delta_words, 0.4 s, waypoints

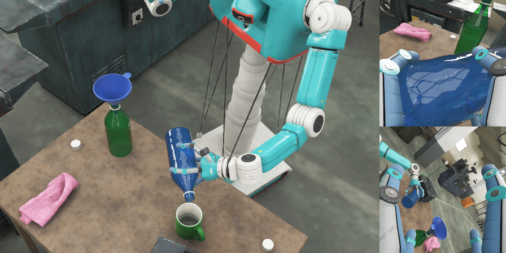R -46 665 1149, 32 7 -94, -93 -15 -33, 126, tips 0 -73 123, 72 0 123, 0 72 123, -72 0 123. L 23 1005 697, -89 36 28, -11 -77 63, 98, tips 0 59 123, 50 0 123, 0 -53 124, -61 0 123. Camera 1167, 4 76 64, 100 -5 0

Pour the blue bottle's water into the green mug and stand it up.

R right 0 L left 20 down 4 near 4 tipnear 18 cw 1 close 15t500484500i480500498m500515500r529500499
